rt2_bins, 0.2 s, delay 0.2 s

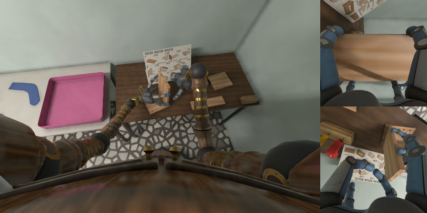R 640 -120 315, 41 18 -90, 17 95 26, 1, tips 0 -10 162, 116 0 177, 0 11 161, -115 0 177. L 664 -12 170, 45 -89 0, 63 32 71, 195, tips 0 120 171, 117 4 173, -8 -117 173, -115 -9 173. Base. Camera 96 2 1079, 42 1 -91, 2 -100 0

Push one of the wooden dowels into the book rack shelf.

0 141 142 138 111 133 168 255 128 128 128 128 128 128 128 128 128 128 128 128 128 128 128 128 128 128 0 128 128 128 128 128 128 128 128 128 128 128 128 128 128 128
